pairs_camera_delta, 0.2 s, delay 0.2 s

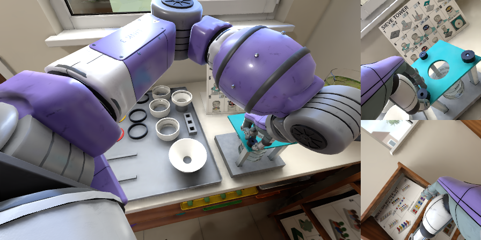R 331 434 147, 61 -57 55, 79 44 -42, 96, tips 15 -12 123, 21 106 124, 4 106 125, -13 107 122. L 205 59 402, 0 69 72, 1 72 -69, 20, tips 15 -28 124, 24 -63 126, 7 -63 125, -10 -40 60. Base. Head 50 46. Camera 500, 0 -69 -72

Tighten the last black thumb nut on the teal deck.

R: thumb thumb_x=+0 thumb_y=+0 thumb_z=+0 index index_x=+0 index_y=+0 index_z=+0 middle middle_x=+0 middle_y=+0 middle_z=+0 ring ring_x=+0 ring_y=+0 ring_z=+0 | L: position x=+0 y=+1 z=+1 rotation rx=+0.0 ry=+13.5 rz=+13.4 grip=-15 thumb thumb_x=+0 thumb_y=-11 thumb_z=-2 index index_x=-1 index_y=+6 index_z=-1 middle middle_x=+0 middle_y=+6 middle_z=-2 ring ring_x=+0 ring_y=-1 ring_z=-3 | base forward=+0 left=+0 turn_left=+0.0
